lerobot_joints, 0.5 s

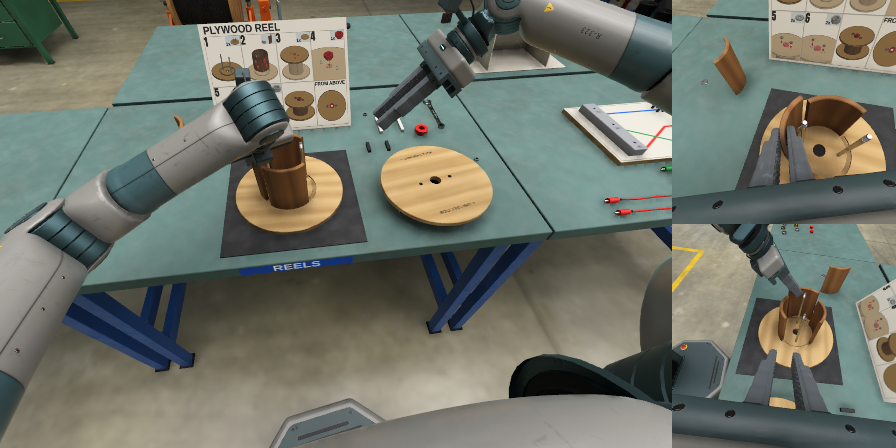R joints 89 61 -82 97 -57 67 -49, 624 -251 1102, 10 69 -72, 99 -15 -1, 24. L joints 67 12 -67 106 -151 112 82, 687 21 1007, 62 14 -77, 23 -97 1, 11. Torso joints 731. Base. Camera 129 -22 1449, 59 -16 -79, -26 -97 0
{"right_j1.pos": 89.1, "right_j2.pos": 61.2, "right_j3.pos": -81.8, "right_j4.pos": 97.4, "right_j5.pos": -56.8, "right_j6.pos": 66.8, "right_j7.pos": -49.5, "right_grip.pos": 18, "left_j1.pos": 66.8, "left_j2.pos": 11.9, "left_j3.pos": -66.6, "left_j4.pos": 105.7, "left_j5.pos": -151.3, "left_j6.pos": 112.0, "left_j7.pos": 82.2, "left_grip.pos": 8, "t1.pos": 731.0, "forward.pos": 0.0, "left.pos": 0.0, "turn_left.pos": 0.0}

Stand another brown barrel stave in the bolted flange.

{"right_j1.pos": 89.2, "right_j2.pos": 61.2, "right_j3.pos": -81.8, "right_j4.pos": 97.4, "right_j5.pos": -56.8, "right_j6.pos": 66.9, "right_j7.pos": -49.4, "right_grip.pos": 18, "left_j1.pos": 69.1, "left_j2.pos": 12.2, "left_j3.pos": -71.4, "left_j4.pos": 104.9, "left_j5.pos": -148.7, "left_j6.pos": 109.4, "left_j7.pos": 86.4, "left_grip.pos": 0, "t1.pos": 730.5, "forward.pos": -0.1, "left.pos": 0.0, "turn_left.pos": 0.0}
